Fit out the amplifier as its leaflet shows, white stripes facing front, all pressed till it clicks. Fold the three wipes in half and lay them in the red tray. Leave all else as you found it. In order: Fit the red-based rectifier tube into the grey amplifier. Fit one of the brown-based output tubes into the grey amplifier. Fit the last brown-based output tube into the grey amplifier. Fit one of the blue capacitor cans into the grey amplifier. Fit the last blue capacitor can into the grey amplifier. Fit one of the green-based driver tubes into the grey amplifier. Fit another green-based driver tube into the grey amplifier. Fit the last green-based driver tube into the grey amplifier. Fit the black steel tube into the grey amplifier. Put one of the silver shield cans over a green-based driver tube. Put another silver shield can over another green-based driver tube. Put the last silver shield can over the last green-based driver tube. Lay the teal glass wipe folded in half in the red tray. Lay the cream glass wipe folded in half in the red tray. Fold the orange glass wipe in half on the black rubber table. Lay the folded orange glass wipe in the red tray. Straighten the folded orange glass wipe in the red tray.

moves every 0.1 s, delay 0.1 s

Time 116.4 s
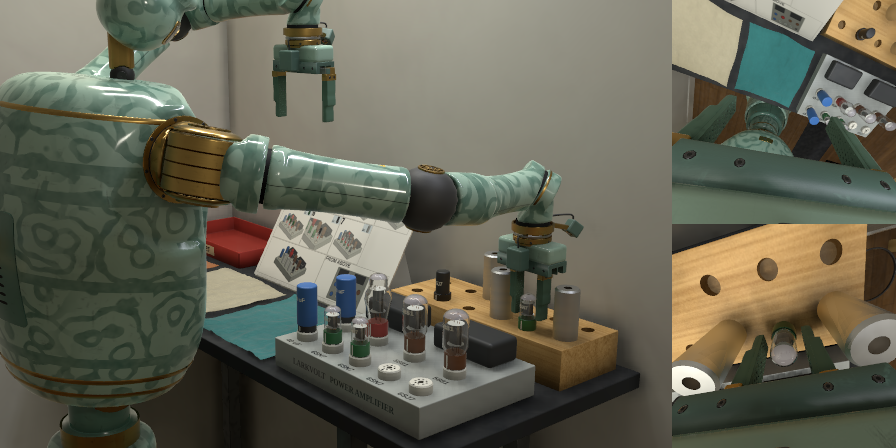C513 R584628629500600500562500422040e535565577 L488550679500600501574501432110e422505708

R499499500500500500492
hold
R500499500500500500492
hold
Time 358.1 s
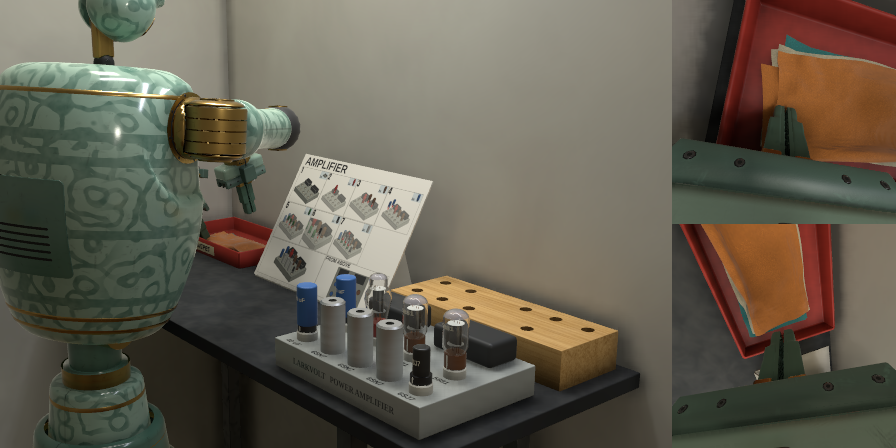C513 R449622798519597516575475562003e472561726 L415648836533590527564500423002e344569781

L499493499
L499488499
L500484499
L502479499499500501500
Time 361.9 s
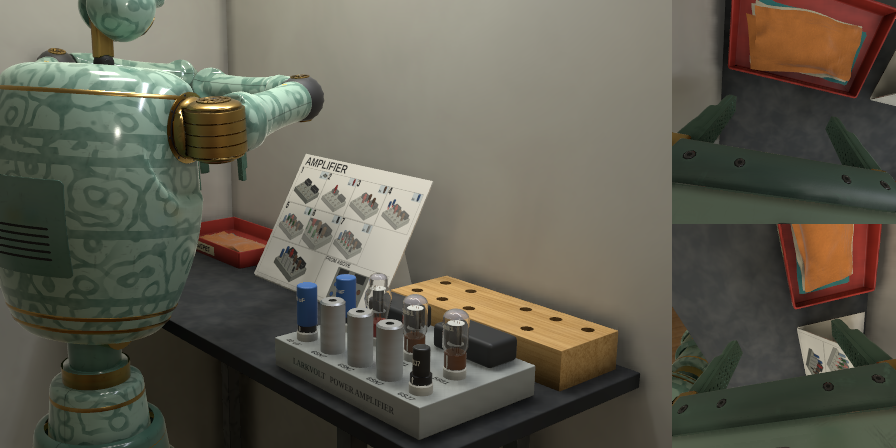C513 R434600772504600503577495564109e485544721 L412599812504600504564500423110e343535781

R497497494499500501500
L499499498
hold
hold
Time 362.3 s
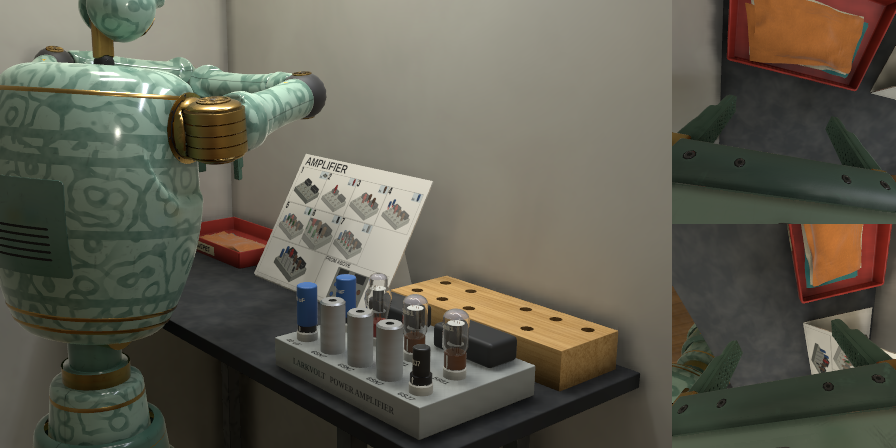C513 R433599770503600502577496564109e485543721 L411598810503600502564500423110e343534781

hold
hold
hold
hold
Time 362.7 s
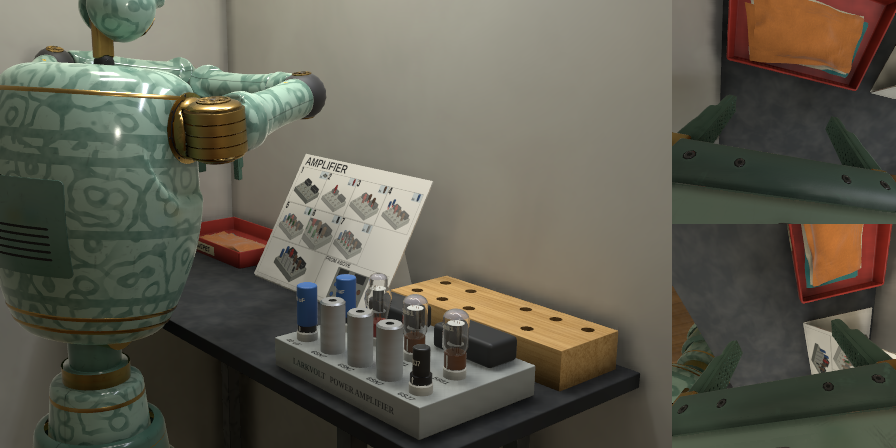C513 R433599770503600502577497564109e485543721 L411598810502600502564500423110e343534781

hold
hold
hold
hold
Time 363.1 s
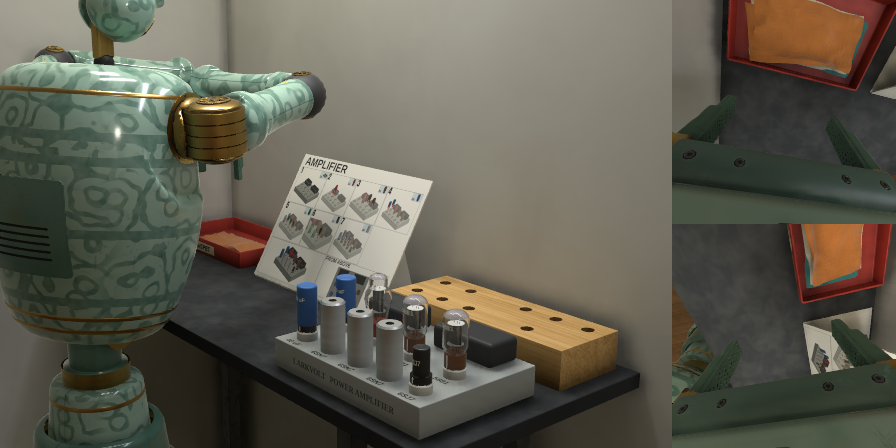C513 R433599770503600502577497564109e485543721 L411598810502600502564500423110e343534781

done
